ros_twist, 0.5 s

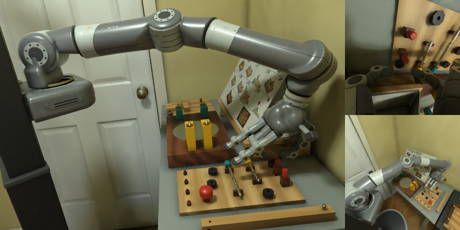R 475 -527 48, -10 28 -96, -88 41 21, 40, tips 0 -33 158, 30 123 158, 0 30 160, -30 125 157. Base. Camera -100 -926 461, 51 78 -36, 81 -58 -11

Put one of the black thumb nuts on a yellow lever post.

twist: {linear: {x: 0.001, y: -0.001, z: -0.003}, angular: {x: 0.00, y: 0.00, z: 0.00}}
gripper: {position: 0.039}
thumb: {thumb_x: 0.000, thumb_y: 0.000, thumb_z: 0.000}
index: {index_x: 0.000, index_y: 0.000, index_z: 0.000}
middle: {middle_x: 0.000, middle_y: 0.000, middle_z: 0.000}
ring: {ring_x: 0.000, ring_y: 0.000, ring_z: 0.000}
cmd_vel: {linear: {x: 0.000, y: 0.000}, angular: {z: 0.000}}
